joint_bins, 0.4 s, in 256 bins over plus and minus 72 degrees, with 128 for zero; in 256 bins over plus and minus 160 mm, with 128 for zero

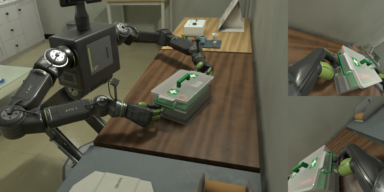R joints 50 69 -66 128 13 -27 148, 485 -128 851, 31 91 -26, 93 -34 -11, 0, tips 13 37 124, 16 57 126, 6 44 75, -10 40 66, -21 39 59. L joints 45 66 -52 100 136 -30 18, 509 181 848, -7 -96 -25, -100 6 7, 6, tips 15 -36 124, 24 -57 125, 6 -57 125, -10 -40 66, -22 -39 60. Torso joints 238. Base. Camera 928 -879 1396, -49 72 -49, 84 53 -6

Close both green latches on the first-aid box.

145 131 122 129 167 119 120 1 128 128 128 128 128 128 128 128 128 128 128 128 128 128 128 141 132 119 129 118 124 154 18 128 128 128 128 128 128 128 128 128 128 128 128 128 128 128 128 128 128 128
